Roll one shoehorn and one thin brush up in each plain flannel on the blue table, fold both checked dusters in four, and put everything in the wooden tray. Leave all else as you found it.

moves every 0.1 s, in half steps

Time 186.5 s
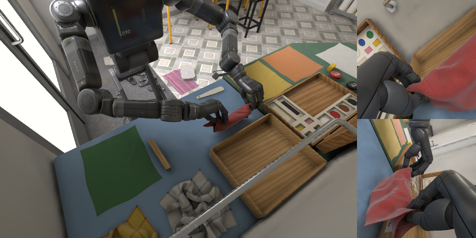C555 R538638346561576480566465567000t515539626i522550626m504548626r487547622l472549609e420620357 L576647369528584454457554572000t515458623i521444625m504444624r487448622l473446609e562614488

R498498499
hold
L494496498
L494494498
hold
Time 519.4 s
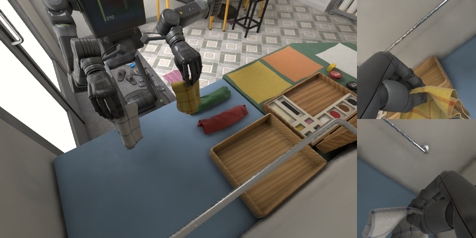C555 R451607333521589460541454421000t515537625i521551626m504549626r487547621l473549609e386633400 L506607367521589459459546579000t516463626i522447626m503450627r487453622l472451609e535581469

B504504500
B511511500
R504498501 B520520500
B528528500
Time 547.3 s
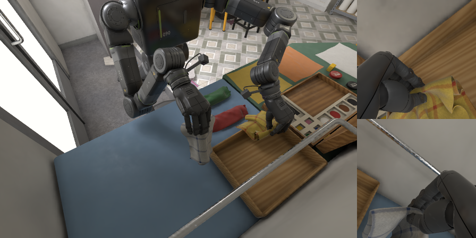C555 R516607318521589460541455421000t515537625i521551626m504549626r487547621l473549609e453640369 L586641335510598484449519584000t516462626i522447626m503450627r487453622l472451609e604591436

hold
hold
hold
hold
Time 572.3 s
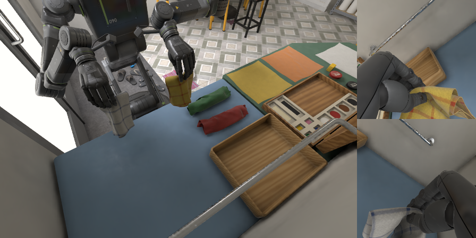C555 R442607345518593468545463419000t515537625i522550626m503549626r487547621l473549609e363624383 L501607374518593467456537582000t516462626i522447626m503450627r487453622l472451609e541579463

hold
hold
hold
hold
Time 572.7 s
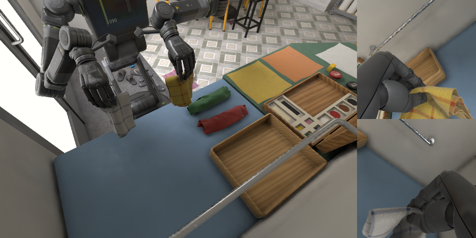C555 R442607345518593468545463419000t515537625i522550626m503549626r487547621l473549609e363624383 L501607374518593467456537582000t516462626i522447626m503450627r487453622l472451609e541579463

hold
hold
hold
hold
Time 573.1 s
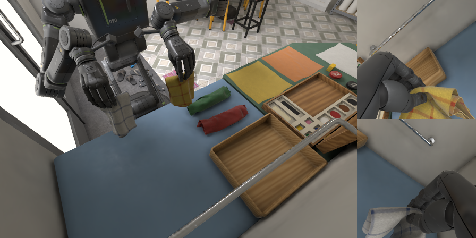C555 R442607345519593468545463419000t515537625i522550626m503549626r487547621l473549609e363624383 L501607374518593467456537582000t516462626i522447626m503450627r487453622l472451609e541579463

hold
hold
hold
hold
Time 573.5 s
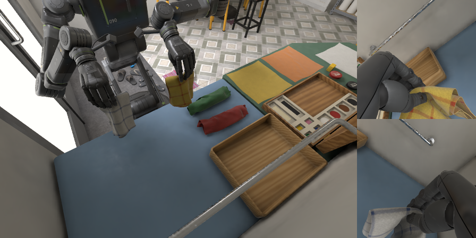C555 R442607345519593468545463419000t515537625i522550626m503549626r487547621l473549609e363624383 L501607374518593467456537582000t516462626i522447626m503450627r487453622l472451609e541579463

hold
hold
hold
hold
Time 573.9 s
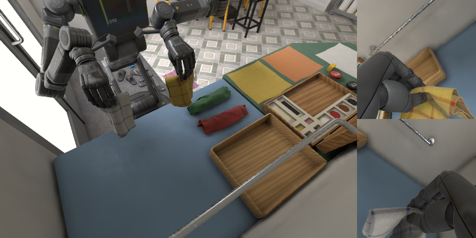C555 R442607345519593468545463419000t515537625i522550626m503549626r487547621l473549609e363624383 L501607374518593467456537582000t516462626i522447626m503450627r487453622l472451609e541579463

hold
hold
hold
hold
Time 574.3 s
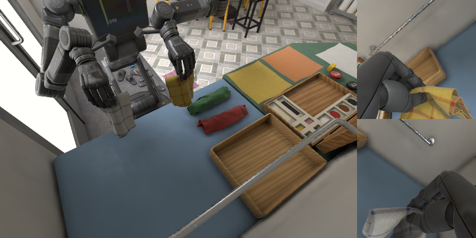C555 R442607345519593468545463419000t515537625i522550626m503549626r487547621l473549609e363624383 L501607374518593467456537582000t516462626i522447626m503450627r487453622l472451609e541579463

hold
hold
hold
hold
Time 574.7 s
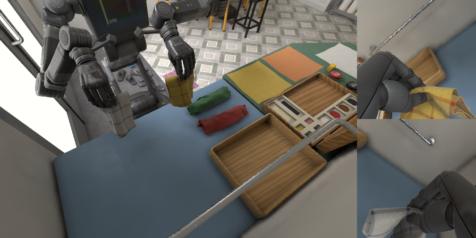C555 R442607345519593468545463419000t515537625i522550626m503549626r487547621l473549609e363624383 L501607374518593467456537582000t516462626i522447626m503450627r487453622l472451609e541579463

hold
hold
hold
hold
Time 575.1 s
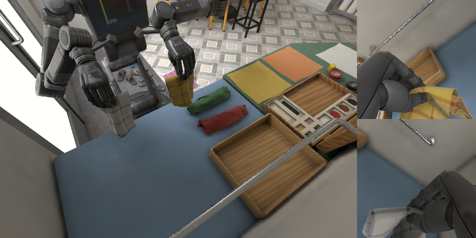C555 R442607345519593468545463419000t515537625i522550626m503549626r487547621l473549609e363624383 L501607374518593467456537582000t516462626i522447626m503450627r487453622l472451609e541579463

hold
hold
hold
hold
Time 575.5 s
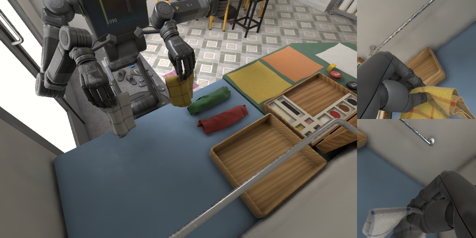C555 R442607345519593468545463419000t515537625i522550626m503549626r487547621l473549609e363624383 L501607374518593467456537582000t516462626i522447626m503450627r487453622l472451609e541579463

hold
hold
hold
hold
hold
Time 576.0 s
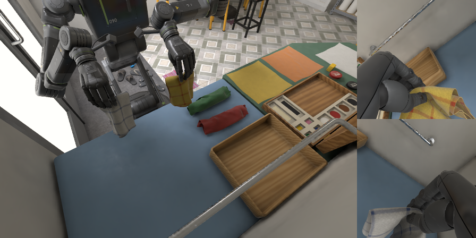C555 R442607345519593468545463419000t515537625i522550626m503549626r487547621l473549609e363624383 L501607374518593467456537582000t516462626i522447626m503450627r487453622l472451609e541579463

hold
L497500484
L495504466
L492510449500502500500
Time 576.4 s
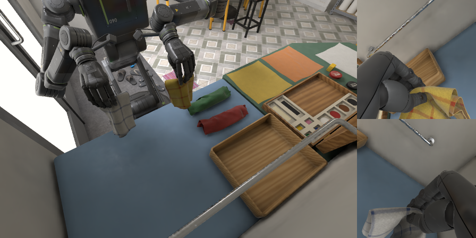C555 R442607345518593468545463419000t515537625i522550626m503549626r487547621l473549609e363624383 L500608369518593467456537582000t516462626i522447626m503450627r487453622l472451609e539580461

L491514440
L493516434
L495516435498502499500
L495518435e466504463
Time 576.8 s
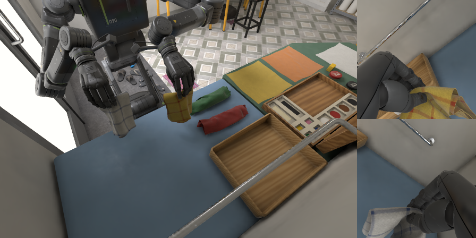C555 R442607344518593468545463419000t515537625i522550626m503549626r487547621l473549609e363624383 L499612355517593467457537582000t516462626i522447626m503450627r487453622l472451609e533582453

L496520437e464502462
L498520438
L500522439
L500522443
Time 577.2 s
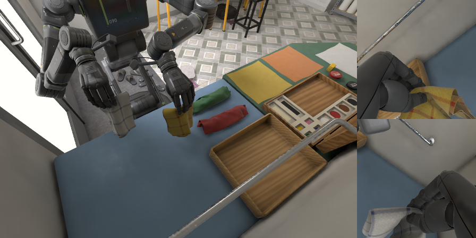C555 R442607344518593468545463419000t515537625i522550626m503549626r487547621l473549609e363624383 L499617341517593467457537582000t516462626i522447626m503450627r487453622l472451609e525583445

L500520449
L500518462
L500512475
L502504488
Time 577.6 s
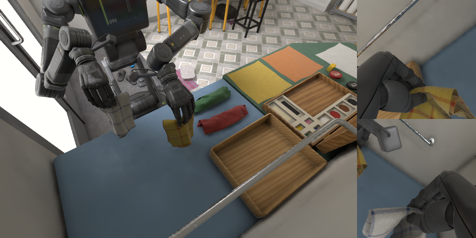C555 R442607344519593468545463419000t515537625i522550626m503549626r487547621l473549609e363624383 L499621334517593467457537582000t516462626i522447626m503450627r487453622l472451609e519585440

hold
hold
hold
L502508501
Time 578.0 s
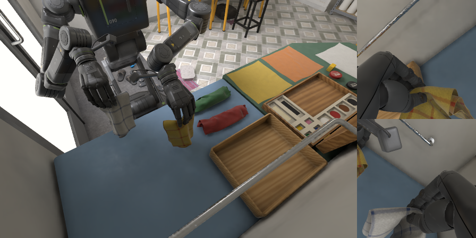C555 R442607345519593468545463419000t515537625i522550626m503549626r487547621l473549609e363624383 L499621333517593467457538582000t516462626i522447626m503450627r487453622l472451609e518585440

L503520497
L503528497
L503530499e494510498
L501528504
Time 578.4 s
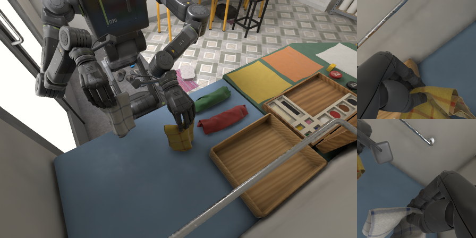C555 R442607344519593468545463419000t515537625i522550626m503549626r487547621l473549609e363624383 L500627332517593467457538582000t516462626i522447626m503450627r487453622l472451609e517588440

L496522511
L490518522496500499500
L485516531
L481514538494500498500
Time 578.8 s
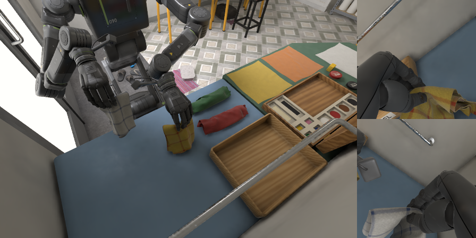C555 R442607344519593468545463419000t515537625i522550626m503549626r487547621l473549609e363624383 L497631337518592465458540581000t516462626i522447626m503450627r487453622l472451609e519591442

L478512539493500496500
L478514539493500496500
L479512535495500496500e509512511
L482514534494500498500e509510511
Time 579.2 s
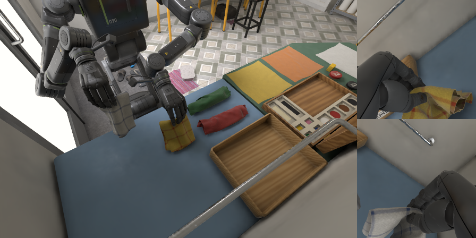C555 R442607345519593468545463419000t515537625i522550626m503549626r487547621l473549609e363624383 L493634344521589460459545579000t516462626i522447626m503450627r487453622l472451609e522595445

L482514534492500497500
L482516534492500497500
L483514532491500495500
L483514532491500495500
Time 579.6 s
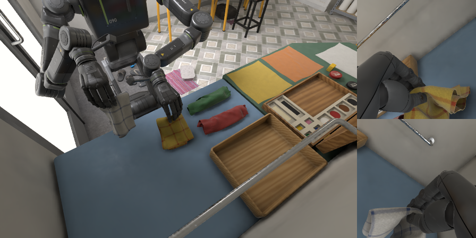C555 R442607344519593468545463419000t515537625i522550626m503549626r487547621l473549609e363624383 L489637349523587456460550577000t516462626i522447626m503450627r487453622l472451609e523599448

L483514532491500495500
L482514534491500495500e502516507
L482514534491500497500
L483516532491500497500
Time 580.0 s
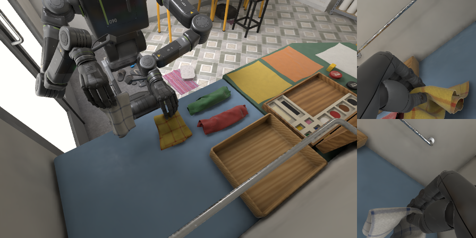C555 R442607344519593468545463419000t515537625i522550626m503549626r487547621l473549609e363624383 L485641356526582450462557573000t516462626i522447626m503450627r487453622l472451609e523603449

L485516533491500495500
L483516532491500495500
L483516532491500495500
L483516532489500494500e494518506
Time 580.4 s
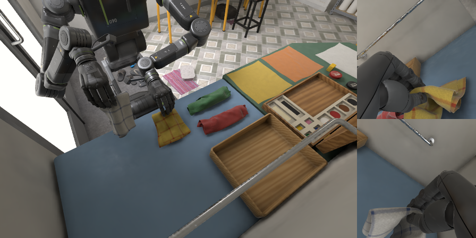C555 R442607345519593468545463419000t515537625i522550626m503549626r487547621l473549609e363624383 L481645362529578445464563569000t516462626i522447626m503450627r487453622l472451609e523608452

L482516534489500494500e492516504
L483516532489500496500
L483516532491500497500
L483516532491500495500
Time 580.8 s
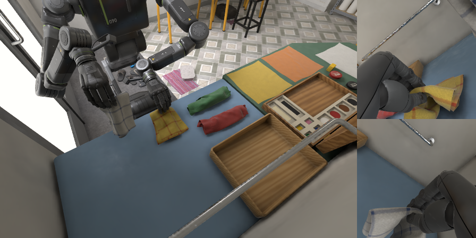C555 R442607344519593468545463419000t515537625i522550626m503549626r487547621l473549609e363624383 L478648368531573439466568565000t516462626i522447626m503450627r487453622l472451609e521612453

L483518532491500495500
L483518530491500495500
L483518530492500497500e488518504
L483518530492500497500e489516502
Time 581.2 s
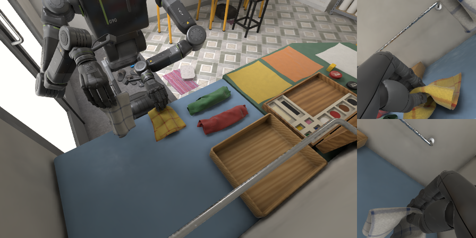C555 R442607345519593468545463419000t515537625i522550626m503549626r487547621l473549609e363624383 L474652373534568435468573561000t516462626i522447626m503450627r487453622l472451609e519616454

L483520530494500498500e487520506
L486520527495500496500e488530515
L488516523e488536521
L491514520496500499500e492530518
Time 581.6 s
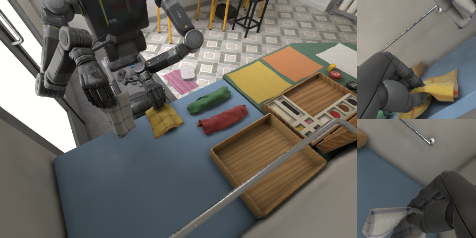C555 R442607344518593468545463419000t515537625i522550626m503549626r487547621l473549609e363624383 L471656379535565433470576558000t516462626i522447627m503450627r487453622l472451609e517622457

L495508515
L497504508
L499500504
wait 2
L497498503500502500500
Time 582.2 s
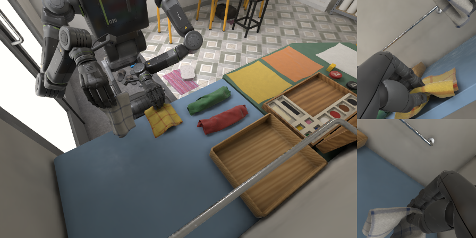C555 R442607344519593468545463419000t515537625i522550626m503549626r487547621l473549609e363624383 L470657380535565432470576557000t516462626i522447627m503450627r487453622l472451609e516624458

L492500506500504500500
L487500506500506500500
L485502507500508500500
L484504509500510500500
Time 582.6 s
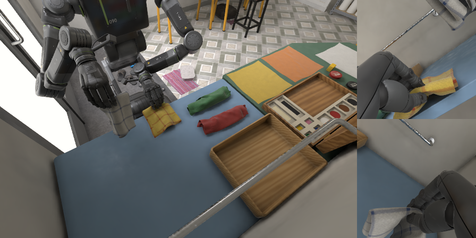C555 R442607344519593468545463419000t515537625i522550626m503549626r487547621l473549609e363624383 L468658381532565431473576559000t516462626i522447627m503450627r487453622l472451609e516624458

L486506510500508500500
L489506509498506499500
L489506509498506499500
L491504508
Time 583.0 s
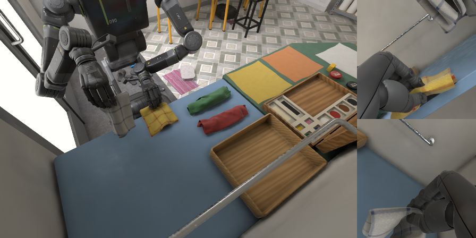C555 R442607345519593468545463419000t515537625i522550626m503549626r487547621l473549609e363624383 L465659382529564429476577559000t516462626i522447626m503450627r487453622l472451609e516625459

L494502506
hold
L499500502
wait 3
L501500503t500482494i498509497m501505497r500498500l500498500
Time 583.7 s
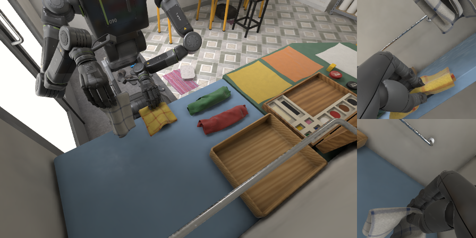C555 R442607344519593468545463419000t515537625i522550626m503549626r487547621l473549609e363624383 L464660383529564429476577560000t516462626i522447626m503450627r487453622l472451609e515625459

L502502501t500494497i499500499m501496498r500492500l498492501
Lt499507498i499488500m501489498r499479502l499484500
L500502500t499512499i500486500m501485499r500485500l500484500
L500502500t499514499i500484499m500485499r501492499
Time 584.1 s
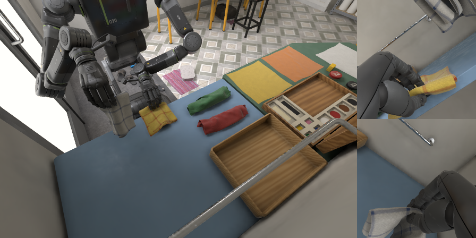C555 R442607344519593468545463419000t515537625i522550626m503549626r487547621l473549609e363624383 L464661382529564429476577560012t515466624i521438626m504441625r487437623l471437610e515626459

Lt500508500i500494499m500491500r501495499l501493499
L502498501m500497500
L502498501i500502500
hold
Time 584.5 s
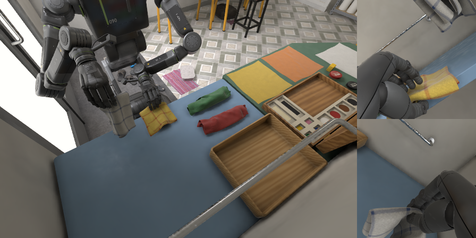C555 R442607344519593468545463419000t515537625i522550626m503549626r487547621l473549609e363624383 L464661382529564429476577560027t515474624i521432626m504432625r488432622l472431609e515626459

hold
hold
L502502501t500506500i500494500m500494500r500494500l500493500
L502504501500502500500t500511500i500488500m500488500r500489500l500488500
L502504505500504500500t500512500i500487500m500488500r500489500l501490500
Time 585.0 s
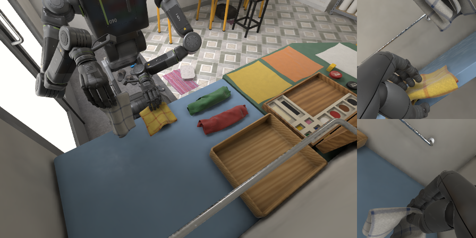C555 R442607344519593468545463419000t515537625i522550626m503549626r487547621l473549609e363624383 L464662382528564429477577560041t515481624i521425626m504425625r488425622l472422609e515626459

L502502513500504500500m500492500r500491500l501494500
L501502522500508500500l500496500e514492507
L502502530500510500500e521488512
L504500537500512500500e526490517
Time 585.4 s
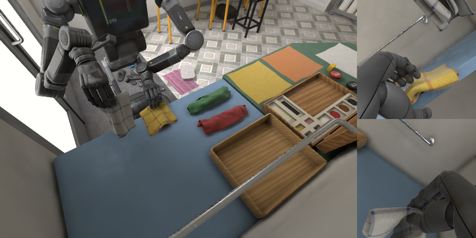C555 R442607344519593468545463419000t515537625i522550626m503549626r487547621l473549609e363624383 L464663386524564427481577561053t515487624i521419626m504419625r488418622l472417609e518624461

L501500540499512502500e527494520
L502498539499512502500
L500496532500508500500
L500498519500504500500
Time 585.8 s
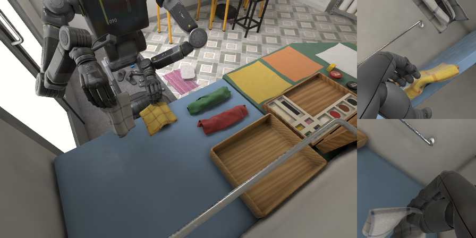C555 R442607345519593468545463419000t515537625i522550626m503549626r487547621l473549609e363624383 L464662393518564426484577562053t515487624i521419626m504419625r488418622l472417609e523623465

L499498508500502500500
hold
L502498501
hold
hold
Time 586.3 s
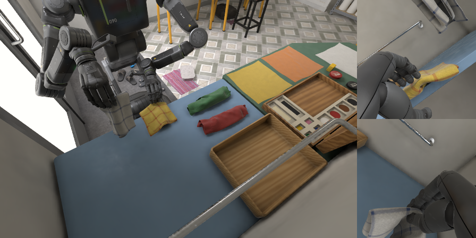C555 R442607345519593468545463419000t515537625i522550626m503549626r487547621l473549609e363624383 L464663393518564426485576563053t515487624i521419626m504419625r488418622l472417609e523623466

hold
L500500500
hold
hold
hold
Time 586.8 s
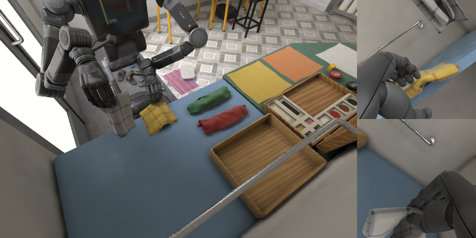C555 R442607345519593468545463419000t515537625i522550626m503549626r487547621l473549609e363624383 L464663393518564426485576563053t515487624i521419626m504419625r488418622l472417609e523623466

R508500484500498500500 L509496510500502500500
R516504461500494500500 L518494517500506500500
R522508442500492500500 L528492522500510500500
R528512431500490500500t501512496m501497498 L533492526500512500500e542468525
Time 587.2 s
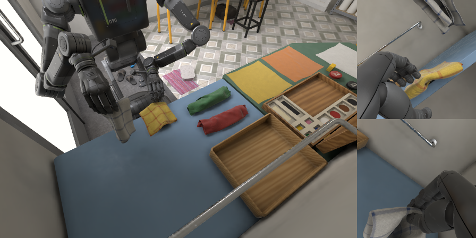C555 R445608337519593469548463421000t515537625i522550626m503549626r487547621l473549609e364623382 L467662396515565425487576563053t515487624i521419626m504419625r488418622l472417609e527621469

R531518428498490499500t501514496i498492497m501496498 L536492529500512500500e543464528
R533520429498492499500t501515495 L535492529500514500500e542464531
R532524433498492499500t502517495i498491497 L535494529500514500500
R533526435498492499500t502518494i499490496m500495497 L535494529500514500500e540472550
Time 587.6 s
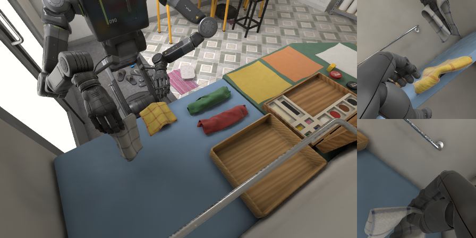C555 R452613322521593470553463424000t514537625i521550626m504549626r487547621l473549609e368621381 L474661402508565424494576564053t515487624i521419626m504419625r488418622l472417609e536613475

R531530441498494499500t502519493i499489495 L533494526500514500500e537480559
R528528448498496499500i499488495 L530496523498512499500e530486561
R522524461498496499500 L523498519499510502500e520490551
R515516474 L516498514500508500500e515492537
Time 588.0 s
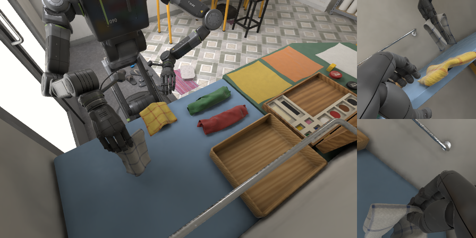C555 R458619311523593470556463426000t515539625i523551626m503549626r487547621l473549609e374620379 L480660406501565424499576565053t515487624i521419626m504419625r488418622l472417609e542610487

R506510487t501516495i497489496m501495498 Le508494520
R501502496500500500500t501511497i497491497m501496499
Rt500510497i498492497 L499496502
Rt501510497m501497498
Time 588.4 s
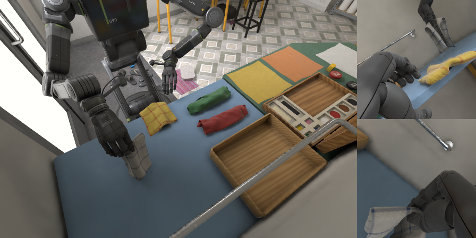C555 R459621309523593470557463426000t515538625i521551626m503548626r487547621l473549609e375619379 L481660407500565424501576565053t515487624i521419626m504419625r488418622l472417609e543609490

hold
R499498502
R502506501
R503516497
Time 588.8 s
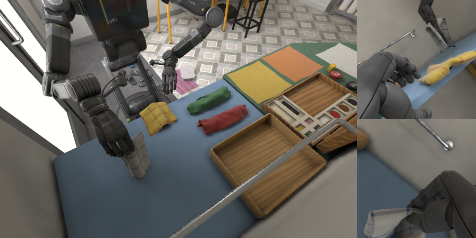C555 R459621309523593470556463426000t515537625i522550626m504549626r487547621l473549609e375620379 L481660407500565424501576565053t515487624i521419626m504419625r488418622l472417609e543609490

R501526496
R501530498
R499528502
R495524509498500499500
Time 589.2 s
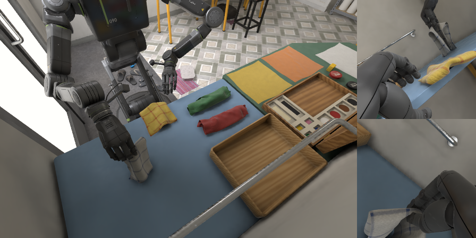C555 R460628308523593470557463426000t515537625i522550626m504549626r487547621l473549609e375622381 L481660407500565424501576565053t515487624i521419626m504419625r488418622l472417609e543609490

R490518518497500497500
R483514526497500497500
R478514533495500496500
R478514539495500496500
